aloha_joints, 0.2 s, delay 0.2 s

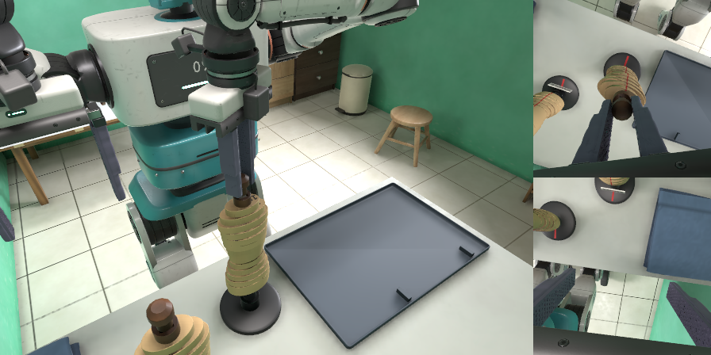R joints -9 120 37 126 -51 92 -131, 300 -290 357, 0 0 -100, 0 -100 0, 128. L joints 115 4 -87 91 -65 94 -64, 359 -54 336, 0 0 -100, -47 88 0, 26. Torso joints 369. Base. Camera 750 -251 672, -68 42 -60, 54 84 -2
[2.002, 0.077, -1.518, 1.587, -1.135, 1.641, -1.110, 0.21, -0.149, 2.089, 0.642, 2.197, -0.890, 1.603, -2.293, 1.00, 0.369, 0.000, 0.000, 0.000]

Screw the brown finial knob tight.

[1.916, 0.067, -1.425, 1.585, -1.216, 1.725, -1.940, 0.17, -0.149, 2.088, 0.642, 2.198, -0.891, 1.602, -2.292, 1.00, 0.369, 0.000, 0.000, 0.000]
